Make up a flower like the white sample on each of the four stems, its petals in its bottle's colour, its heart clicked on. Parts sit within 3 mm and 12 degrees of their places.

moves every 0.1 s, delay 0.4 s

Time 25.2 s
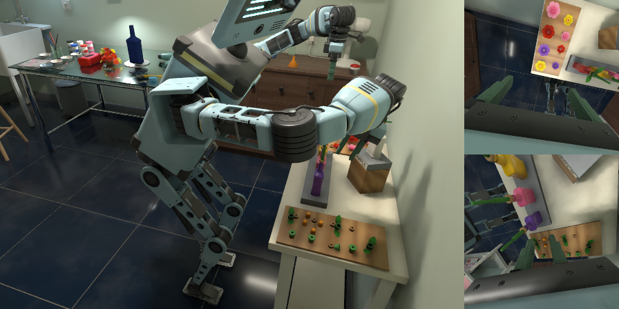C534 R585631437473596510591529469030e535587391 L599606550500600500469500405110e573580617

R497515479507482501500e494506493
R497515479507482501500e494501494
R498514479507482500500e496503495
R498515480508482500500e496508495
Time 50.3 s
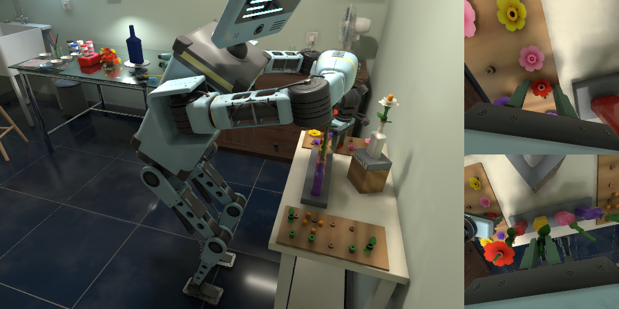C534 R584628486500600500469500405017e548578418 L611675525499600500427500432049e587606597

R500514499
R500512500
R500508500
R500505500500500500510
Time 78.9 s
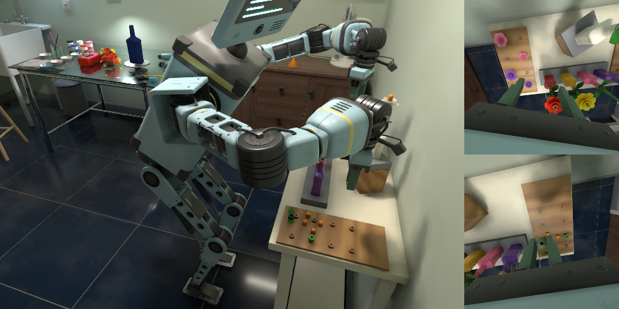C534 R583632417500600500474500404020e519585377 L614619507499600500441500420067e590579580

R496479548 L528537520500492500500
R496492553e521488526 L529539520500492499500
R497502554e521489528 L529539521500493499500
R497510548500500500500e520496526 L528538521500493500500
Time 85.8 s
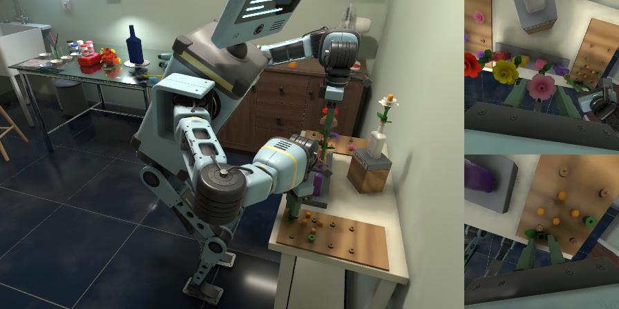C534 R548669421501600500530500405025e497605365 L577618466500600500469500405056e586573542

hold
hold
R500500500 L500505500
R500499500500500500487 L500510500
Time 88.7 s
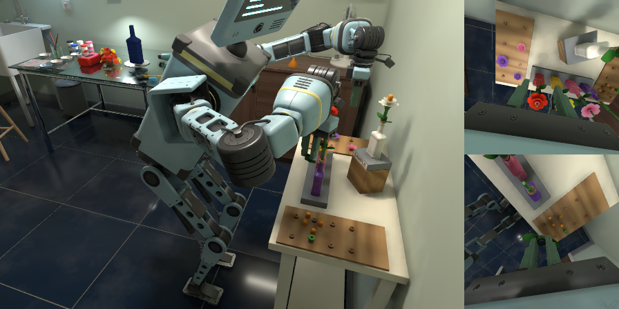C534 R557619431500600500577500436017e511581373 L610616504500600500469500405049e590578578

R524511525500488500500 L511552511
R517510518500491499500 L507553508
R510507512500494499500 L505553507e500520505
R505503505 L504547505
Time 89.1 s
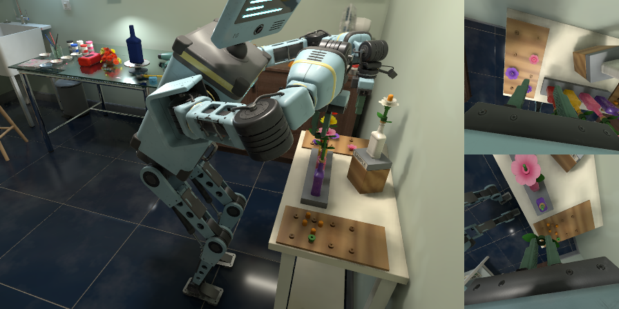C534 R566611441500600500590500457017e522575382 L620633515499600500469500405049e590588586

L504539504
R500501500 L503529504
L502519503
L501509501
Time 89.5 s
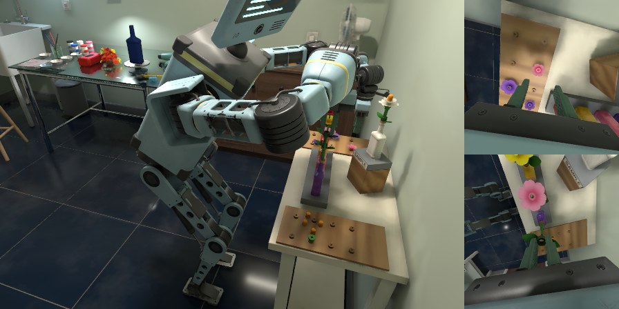C534 R572615448501600500595499468017e528576387 L623655519499600500469500405049e590597588

L501503500
hold
hold
R501502501 L499505500
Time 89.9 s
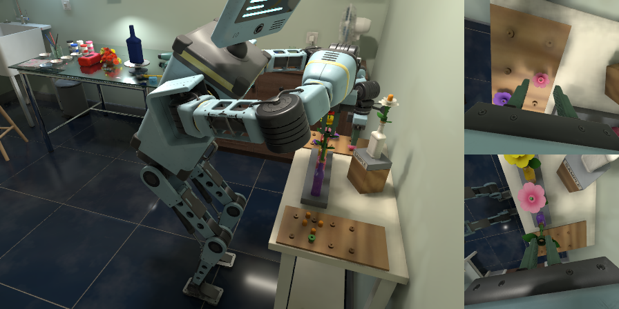C534 R572615448501600500595499468017e528576387 L624667520499600500469500405049e590602588

R501505501 L499509500
R501508500 L500512501
R501509500 L501511500
R500513500 L500510500
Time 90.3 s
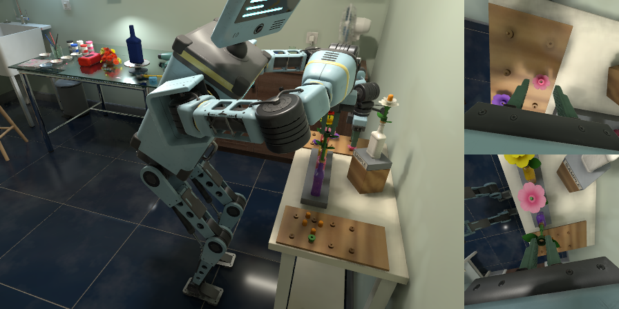C534 R572615448501600500595499468017e528576387 L625667520500600500469500405049e590602588

R500516500 L500507500
R500518500 L500505500
R500516500 L500502500
R500512499
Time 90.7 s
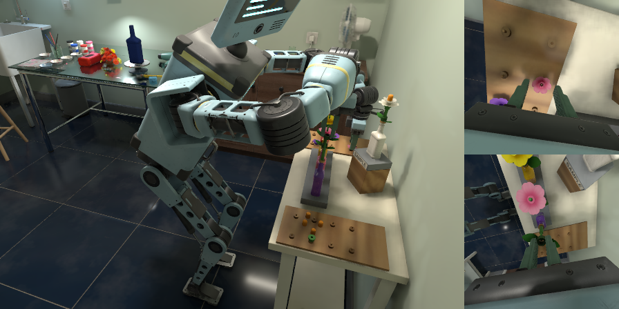C534 R573618448501600500595499468017e529578387 L625672520499600500469500405049e590604588

R500509499
hold
R500503500
hold
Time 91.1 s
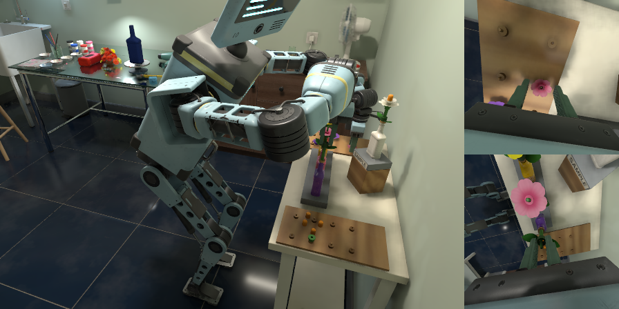C534 R573625448501600500595499468017e529582386 L625673520500600500469500405049e590605588

hold
R500500500
R500498499501501500500
R499498499502503500500
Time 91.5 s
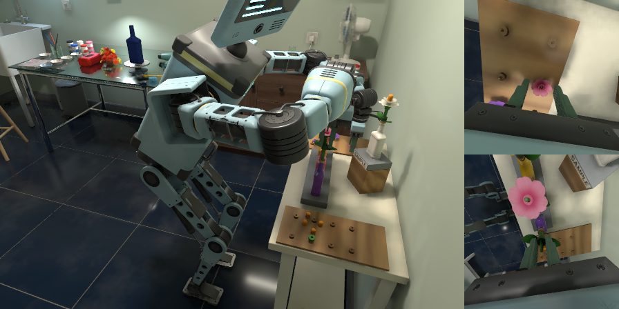C534 R573626448501600500595499468016e529582386 L625673520500600500469500405049e590605588

R499498500503506499500
R499500500503506499500
R500501500502505500500
R500503500
R500504500
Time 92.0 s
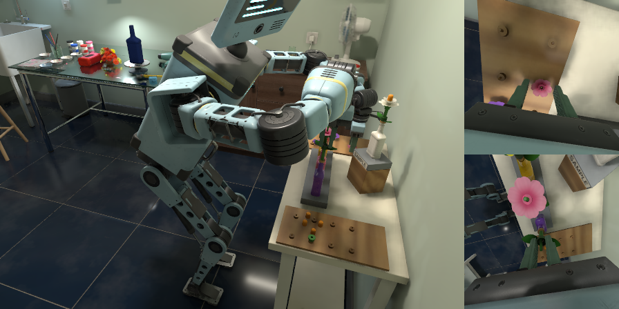C534 R572626448501600502594500465016e528583385 L625673520500600500469500405049e590605588

hold
R500501500
hold
hold
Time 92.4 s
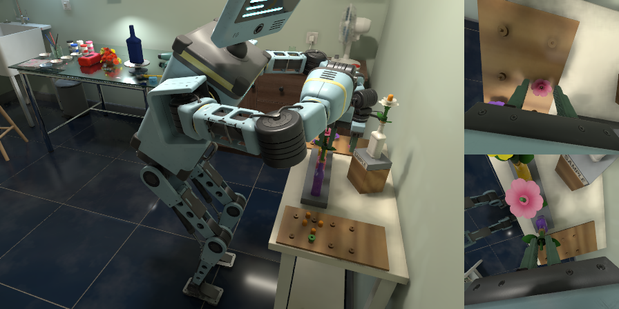C534 R572627448501600504591501460016e527583384 L625673520500600500469500405049e590605588

R500505500
R500511500 L500500500500500500485
R500515500e498504497
R500515500
R500514500
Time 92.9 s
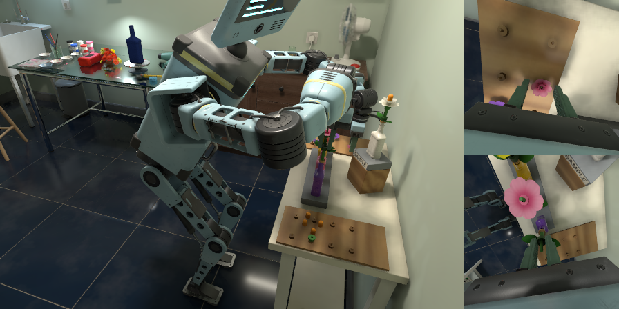C534 R572628448501600504592500460016e527584384 L625673520500600500469500405049e590605588

R500512500
R500508500
R500504500500500500510
R500502500
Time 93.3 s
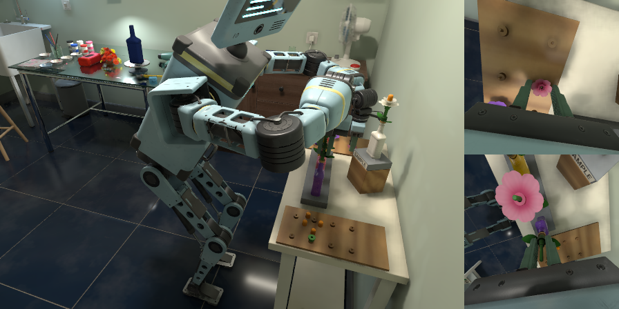C534 R572634448501600504592500460016e527586383 L625673520500600500469500405038e590605588

hold
hold
R500499500 L500499500
R500492500 L500493500
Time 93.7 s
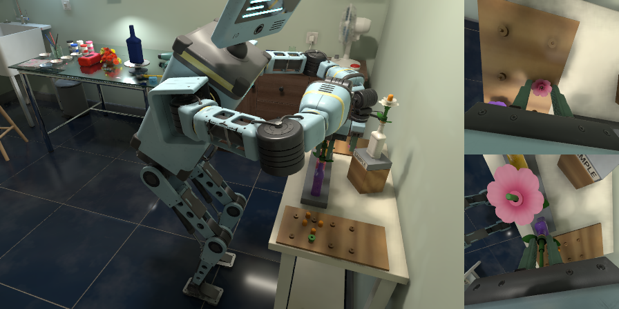C534 R572636448501600504592501460026e527587383 L625673520500600500469500405038e590605588

R500483500 L500484499
R500470500 L498472497500501500500
R500460499500501500504 L495463495500503500500
R498455492500502500500e493478500 L492456492500505500500
R494458482500504500500e486479494 L490451490500506500500e502475495
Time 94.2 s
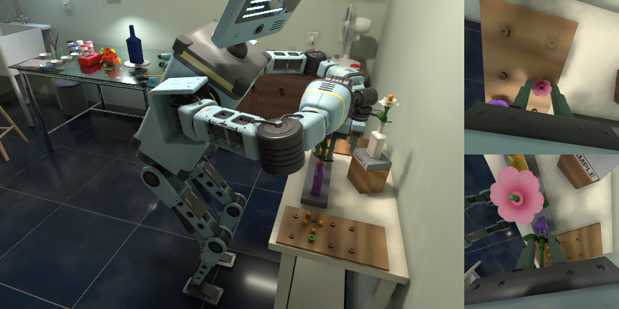C534 R572633448501600504592500460026e527586383 L625670520500600500469500405038e590604588

R490472466500508500500e476489484 L489450488501507500500e502474492
R487487453500512501500e468499477 L489450488501507500500e500476491
R485497446499514501500e463506474 L489449487500507501500e500476490
R485503448499514501500e464509477 L489450487500507501500
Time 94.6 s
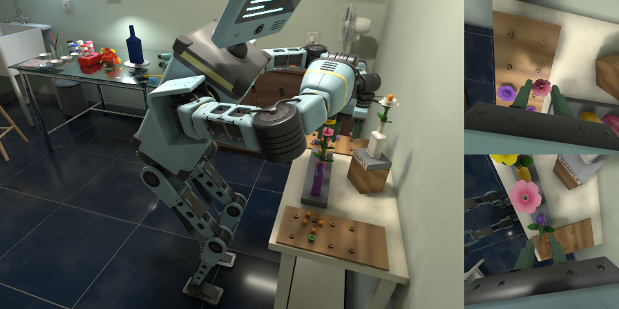C534 R571615444502600504590500457030e524578383 L622652517500600499463500407038e590595588

R487517454499515501500e467514480 L486453485500508500500
R489532461499515501500e471518483 L482456480500508500500
R492544471499515501500e478522487 L477463474500508500500
R495550479499514501500e482520490 L473471469500509500500
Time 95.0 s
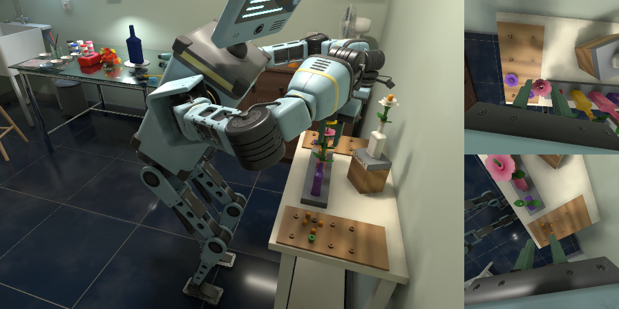C534 R566612423502600503580501440030e509579373 L617630512500600500453500412038e590585583

R495554483499513500500 L469482465500509500500
R496552484499513500500 L467489462500508500500
R495553483499513500500 L465498461500507500500
R495553483499513500500 L464502460500507501500
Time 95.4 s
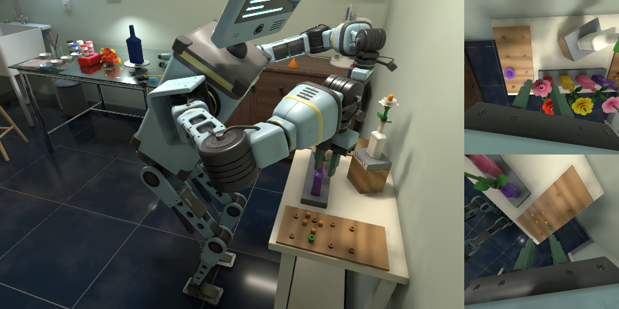C534 R562630409500600502565501424030e499588366 L608614501500600500442500418038e590576574

R496548485499512500500 L465504460500507501500e496497463
R496541487499511500500 L466505461500507500500e494497465
R497529491499508500500 L470508466499506500500e494499470
R498519494500505500500 L474510472499505500500
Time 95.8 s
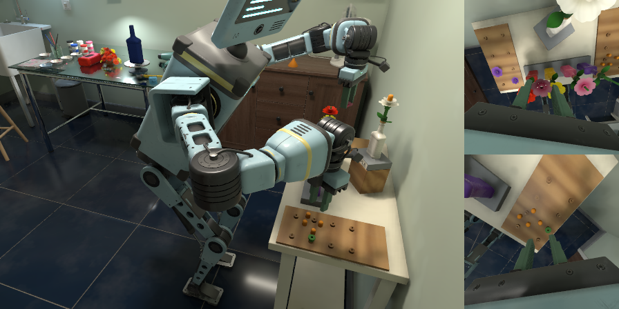C534 R560652402500600501549500413030e493597364 L593612485500600500434500425038e589574560

R500508497 L482508481500504500500
L489507488
L495504494500501500500
R500500501
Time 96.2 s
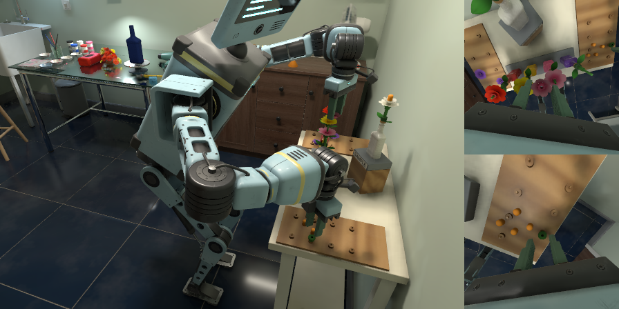C534 R559666398500600500538500408030e491601363 L580615470500600500427500431038e587573546

hold
hold
R500505500 L500502500
R500509500 L500505500
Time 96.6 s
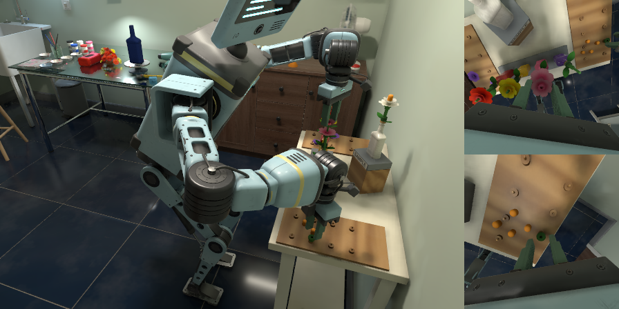C534 R559666398500600500538500407030e491602363 L577617466500600500426500433038e586574542

R500512500 L501506500
R500511500 L501506500
R500510500 L500504500
R500508500
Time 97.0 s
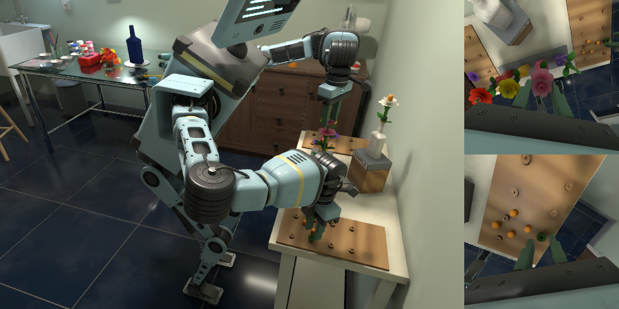C534 R559668398500600500538500407030e491602363 L577618466500600500426500433038e586574542

hold
R500501500
hold
hold
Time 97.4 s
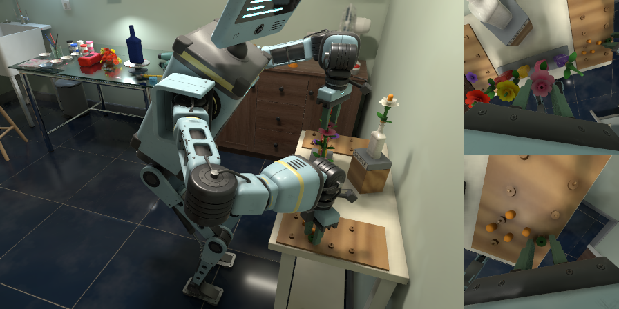C534 R559673398500600500538500407030e492604364 L577619466500600500426500433038e587575542

L500505500
R500500500500500500485 L500510500
L500510500
L500506500500500500510
L500502500500500500509
hold
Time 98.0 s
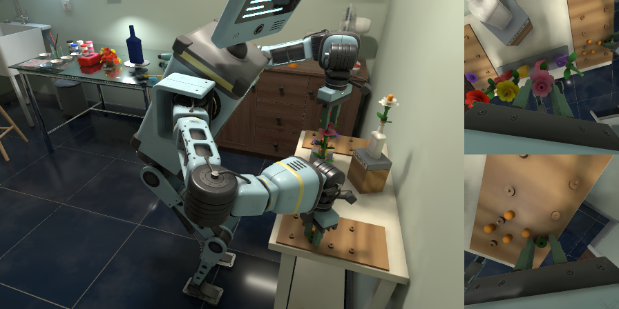C534 R559673398500600500538500407030e492604364 L577621466500600500426500433038e587576542

hold
R500498500 L500499500
R500492500e501493500 L500492500
R501483501 L501484502499500500520
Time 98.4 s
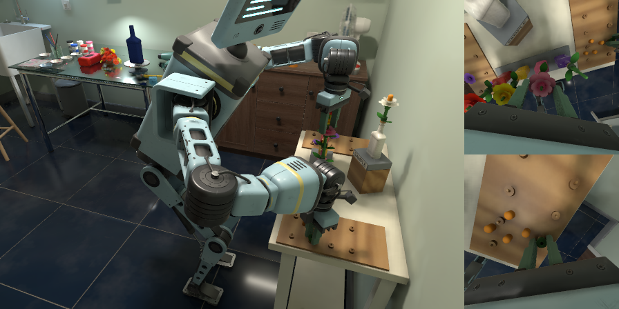C534 R559673398500600500538500407020e492604364 L577623466500600500426500433047e587577542

R501471504 L504479511499498500500
R502460508 L510478522500496500500
R504453513 L516485535500493500500e505492534
R505449516 L520493545500491500500e507498544
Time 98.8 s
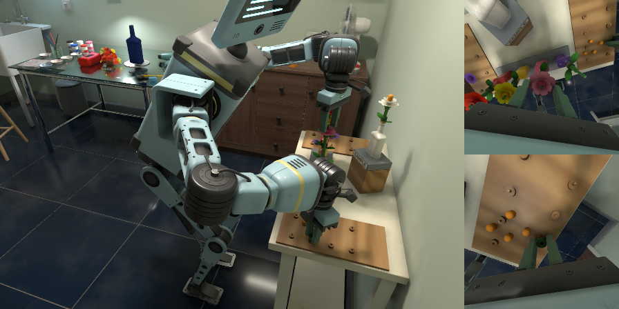C534 R559669398500600500538500407020e492602363 L577619466500600500426500433051e587575542

R505448517 L522498550500490501500e506502548
R505448517 L522498549501491501500e503503548
R504448516 L522497548501491500500e500503547
R504447516 L522497549500490500500e497503547
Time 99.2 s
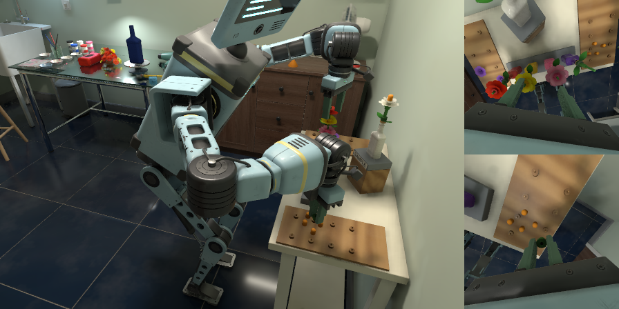C534 R560650403500600500538500407020e494596364 L584613480501600499432500426067e589573556

R505448519 L522498550500490500500
R507451523 L523499550501490500500
R510463532e526476517 L523503549501490500500
R512478542499500500500 L521510546500490500500
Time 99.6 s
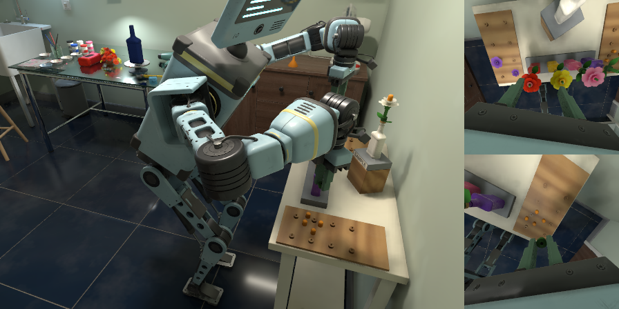C534 R562628410500600500538500407020e500587367 L593612501500600500443500418067e589574577

R514493550 L518525539500489500500
R515503551 L514538531500489500500e492518528
R513510545 L511546523501490500500
R511512538 L509549519500490500500
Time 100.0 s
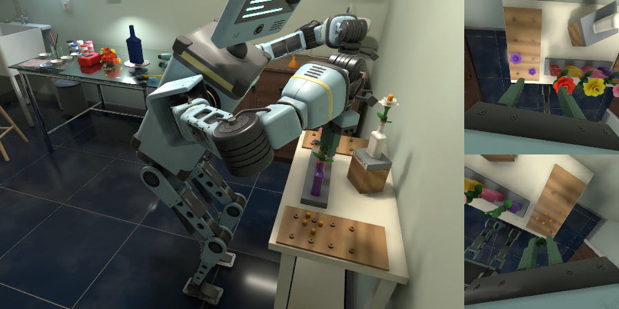C534 R566612423500600499538499408020e511577374 L602614522500600500457500410067e585578595

R508511528 L508551518500490500500
R505508518 L508551518500490500500
R502504508 L508550517500491500500e494517512
L507549517500491500500
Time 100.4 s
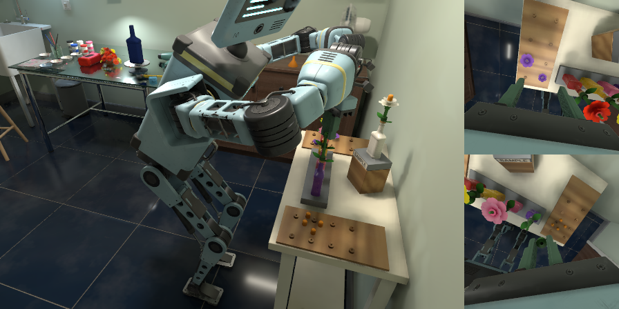C534 R571614443500600499538499408020e525575384 L607632533500600500471500404067e582587606

R500500500 L507543516500491499500
L506538514500493500500
L505527510500495500500
L503518506500497500500
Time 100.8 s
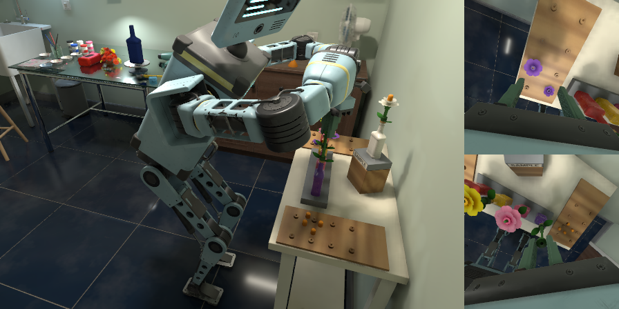C534 R572616448500600500538500408020e528576387 L610654541500600500485500401067e579596611

L501508502500498499500
L500503501
hold
hold
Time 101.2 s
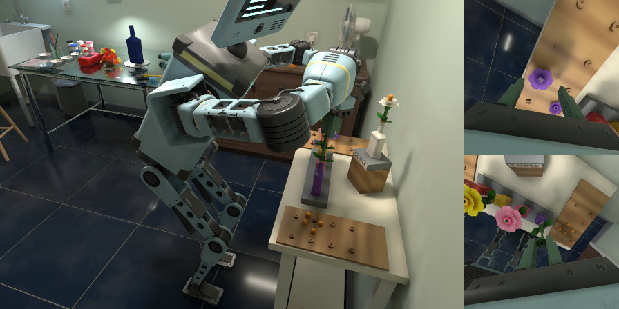C534 R572616448500600500538500408020e528576387 L612666545499600500493500400067e578601614

R500502499 L500504500
R500503498 L499510499
R500504499 L499513499
R500504500 L499512500
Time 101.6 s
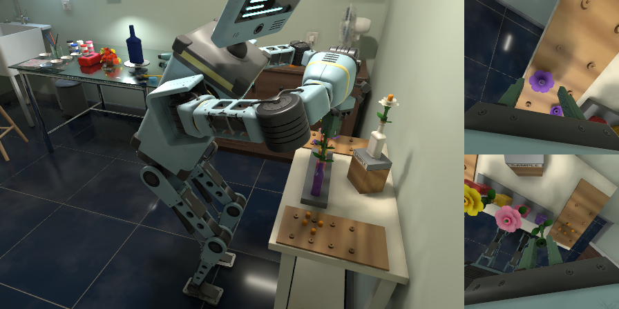C534 R572616448500600500538500408020e528576387 L612667546500600500494500400067e577601614

R500504500 L500510500
R500504500e498498499 L500508500
L500505500
hold
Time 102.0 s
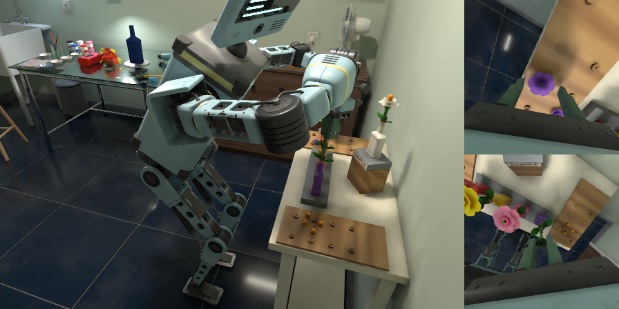C534 R572618448500600500538500408020e528577387 L612671545500600500494500400067e578603613

hold
hold
R500507500
R500514500 L500500500500500500485
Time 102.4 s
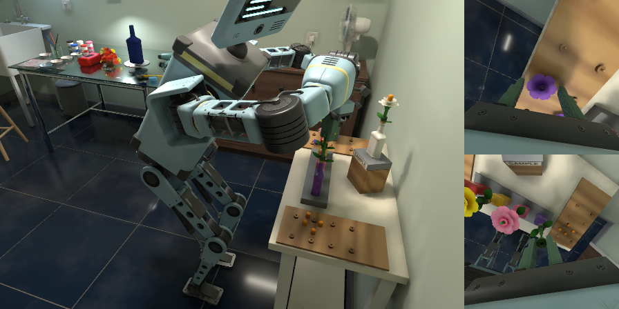C534 R572619448500600500538500408020e528576387 L612674545500600500494500400067e578604613

R500519500
R501518500
R500513500
R500507499500500500510
R500503500500500500508
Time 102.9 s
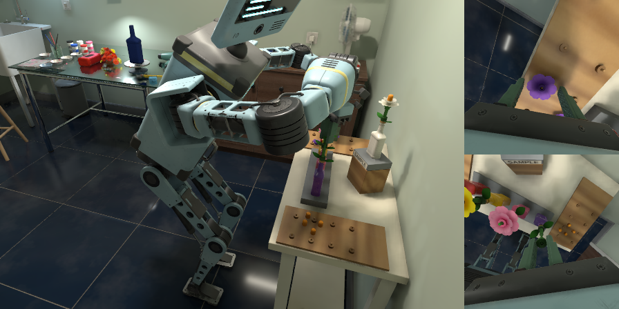C534 R572623448500600500538500408020e528579386 L612674545500600500494500400058e578604613

hold
hold
R500498500 L500499500
R500492500 L500492500
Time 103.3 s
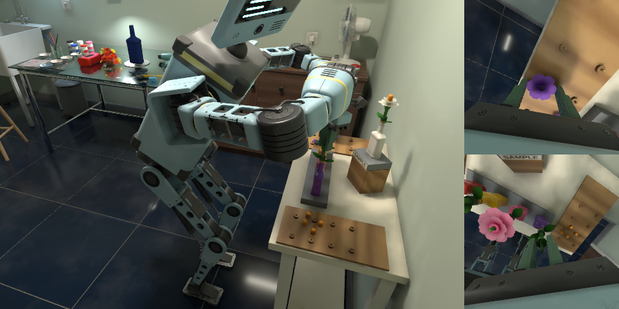C534 R572628448500600500538500408030e528581386 L612674545500600500494500400056e578604613

R500483499 L499482499
R499471498 L497470494500501500500e502486498
R498464493500501500496 L495461488e504483495
R493470476500506500500 L493454482500502500500e507482489
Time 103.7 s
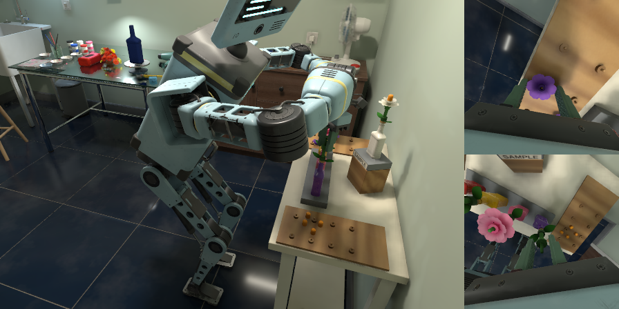C534 R572627448500600500538500408028e528580386 L612673545500600500494500400056e577604614

R489483458500512500500 L491452479500503501500e508481487
R486493448500514500500 L490450477500503501500
R486501448500515500500e464508474 L490450477500503500500
R488516456500516500500e467512477 L491449477500503500500
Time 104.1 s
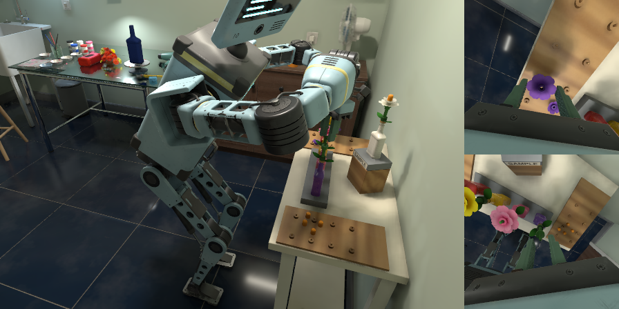C534 R572615445500600500537500407024e524575384 L611659542501600500493500400056e579597612

R490532465500516500500e472517481 L491451477500503501500
R494545474500515500500e479522485 L490451476500503501500
R496551482500514500500e485522489 L489453475500503500500
R496554487499513500500 L486458469500503500500
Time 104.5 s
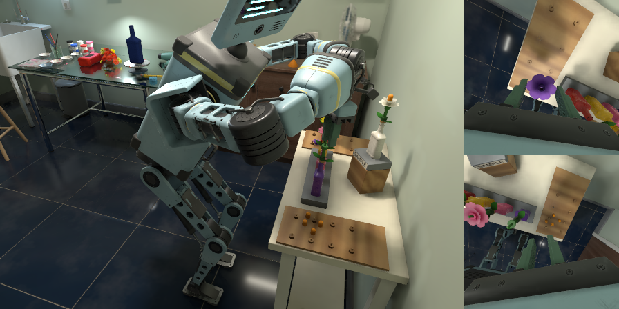C534 R566613424500600500516500401024e510578373 L606638533501600500488500401056e582588605

R496553487499513500500 L483469461500503500500
R497554487500514500500 L481484454500503500500
R497553487500514500500 L479495449500503500500e507489454
R497547488500512499500e492516496 L478501448500503500500e505491453
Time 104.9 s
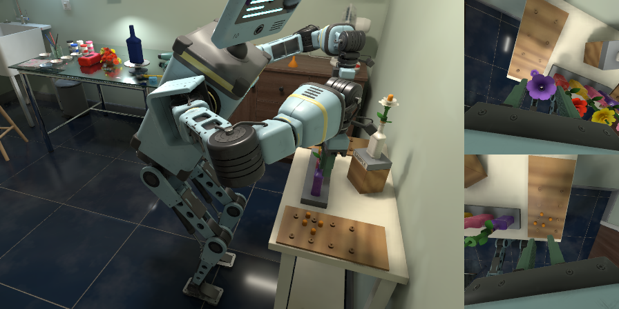C534 R564632414500600500494500400024e502587368 L602617522500600500484500401056e585578594

R497540490500510499500 L478502448500503500500e502492452
R498528493500507499500 L479502449499503500500e500495452
R499518496500504500500 L479503449499503500500e497496452
R500509498500502500500 L478503448499503500500e493495449
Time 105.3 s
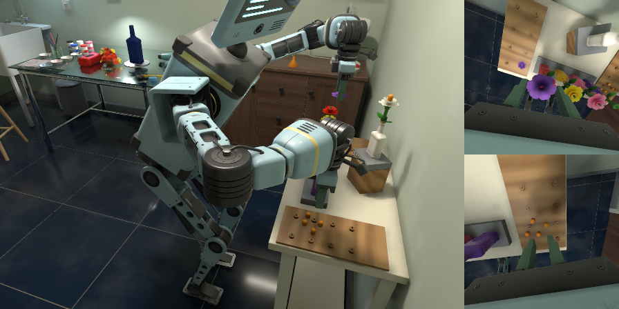C534 R563655408499600499474499403024e499596366 L594611502500600500479500402056e589573574

R500503499500501500500 L478503449500503500500
L478503449500503499500
L479503450499503499500
L481506455499502500500
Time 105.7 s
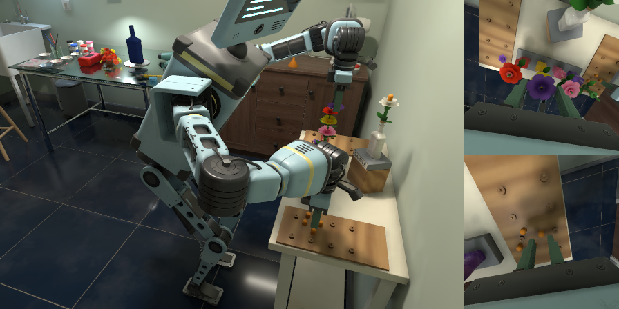C534 R562666406500600500465500406024e498599365 L585612480499600500475500403056e588571553

L484508462499502500500
L489508473
L493506483
L497503492500501500500
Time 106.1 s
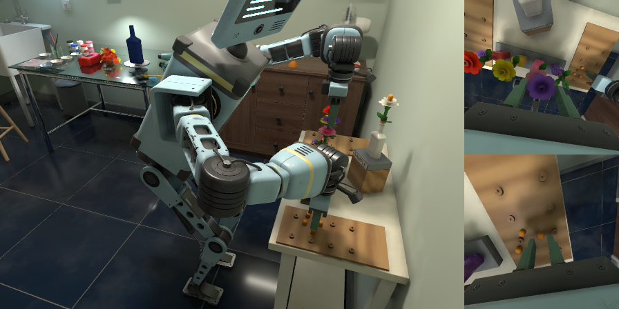C534 R562666406500600500465500407024e498599365 L576614458500600500471500404056e581571532

hold
L500500500
hold
R500501500 L500501500
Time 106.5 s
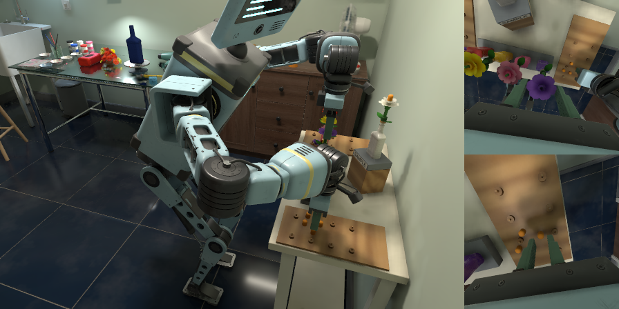C534 R562666406500600500465500406024e498599365 L571617447500600500470500405056e577573523

R500506500 L500503500
R500511500 L500504500
R500514501 L500504500
R501513501 L500504500
R500511500 L500505500
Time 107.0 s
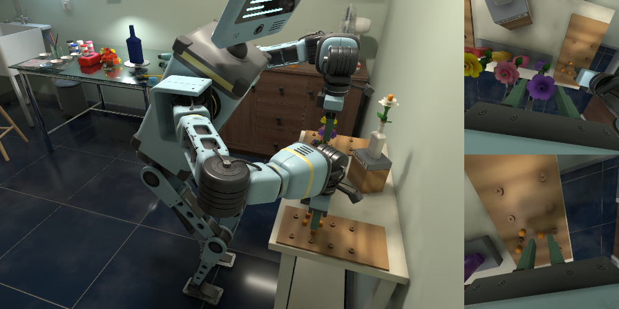C534 R562667406500600500465500406024e498600365 L571617447500600500469500405056e578573523

R500509499 L500505500
R500505500
R500502500
hold
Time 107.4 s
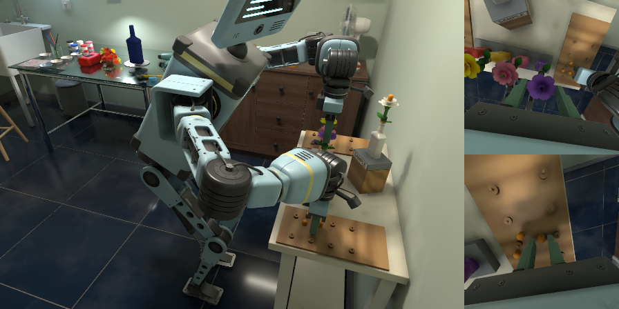C534 R562672406500600500465500406024e499602366 L571619447500600500469500405056e578574523

hold
L501505500
R500500500500500500476 L501510500
L500512500
